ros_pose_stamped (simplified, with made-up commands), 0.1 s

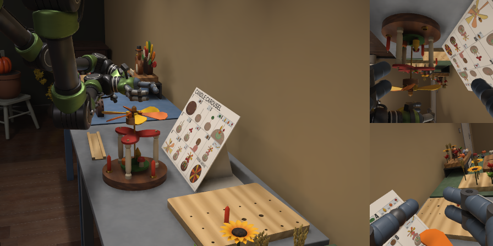R 501 -126 320, -5 -100 -3, -98 6 -19, 28, tips 0 -23 145, 12 21 147, -12 22 146. L 661 167 221, -33 -79 -51, 90 -43 9, 90, tips 0 54 145, 12 -53 146, -12 -53 146. Base. Camera -493 -1123 685, 73 61 -32, 65 -76 3
right_pose: {position: {x: 0.5010, y: -0.1265, z: 0.3196}, orientation: {x: 0.441, y: -0.566, z: 0.525, w: 0.457}}
right_gripper: {position: 0.0280}
right_thumb: {thumb_x: 0.0000, thumb_y: -0.0232, thumb_z: 0.1454}
right_index: {index_x: 0.0115, index_y: 0.0215, index_z: 0.1469}
right_middle: {middle_x: -0.0115, middle_y: 0.0222, middle_z: 0.1465}
left_pose: {position: {x: 0.6611, y: 0.1669, z: 0.2211}, orientation: {x: 0.747, y: 0.443, z: -0.398, w: 0.294}}
left_gripper: {position: 0.0903}
left_thumb: {thumb_x: 0.0000, thumb_y: 0.0544, thumb_z: 0.1451}
left_index: {index_x: 0.0115, index_y: -0.0530, index_z: 0.1463}
left_middle: {middle_x: -0.0115, middle_y: -0.0529, middle_z: 0.1464}
base: {forward: 0.0000, left: 0.0000, turn_left: 0.000}

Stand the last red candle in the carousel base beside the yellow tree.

right_pose: {position: {x: 0.4947, y: -0.1900, z: 0.3213}, orientation: {x: 0.409, y: -0.610, z: 0.480, w: 0.480}}
right_gripper: {position: 0.0278}
right_thumb: {thumb_x: 0.0000, thumb_y: -0.0233, thumb_z: 0.1454}
right_index: {index_x: 0.0115, index_y: 0.0207, index_z: 0.1468}
right_middle: {middle_x: -0.0115, middle_y: 0.0223, middle_z: 0.1464}
left_pose: {position: {x: 0.6610, y: 0.1670, z: 0.2211}, orientation: {x: 0.748, y: 0.444, z: -0.398, w: 0.293}}
left_thumb: {thumb_x: 0.0000, thumb_y: 0.0550, thumb_z: 0.1451}
left_index: {index_x: 0.0115, index_y: -0.0531, index_z: 0.1461}
left_middle: {middle_x: -0.0115, middle_y: -0.0528, middle_z: 0.1462}
